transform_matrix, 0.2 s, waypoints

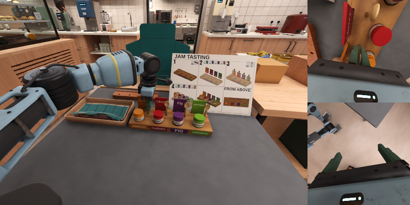R 358 -330 165, 1 0 -100, 91 -41 1, 110. L 647 291 70, -1 3 -100, -94 -34 0, 8. Base. Head 28 34. Camera 229 41 425, 73 39 -56, 47 -88 0
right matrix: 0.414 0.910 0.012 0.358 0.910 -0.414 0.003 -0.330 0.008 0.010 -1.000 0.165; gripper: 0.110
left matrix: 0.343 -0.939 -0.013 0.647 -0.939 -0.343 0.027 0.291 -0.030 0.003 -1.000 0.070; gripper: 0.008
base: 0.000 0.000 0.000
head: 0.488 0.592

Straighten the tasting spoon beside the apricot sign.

right matrix: 0.414 0.910 0.012 0.358 0.910 -0.414 0.003 -0.330 0.007 0.010 -1.000 0.165
left matrix: 0.343 -0.939 -0.013 0.647 -0.939 -0.343 0.008 0.292 -0.012 0.010 -1.000 0.070; gripper: 0.006
